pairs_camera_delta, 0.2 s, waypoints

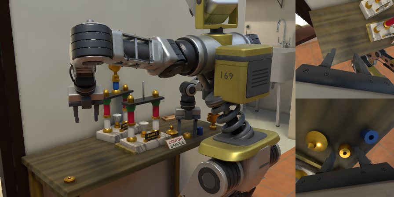R 181 159 1490, 1 97 24, 100 -1 1, 58. L -210 67 1111, -9 78 62, 97 -6 22, 54. Base. Camera 532, -1 -97 -24

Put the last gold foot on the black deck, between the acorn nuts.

R: position x=+0 y=+6 z=+2 | L: position x=+0 y=+0 z=+0 | base forward=+0 left=+0 turn_left=+0.0
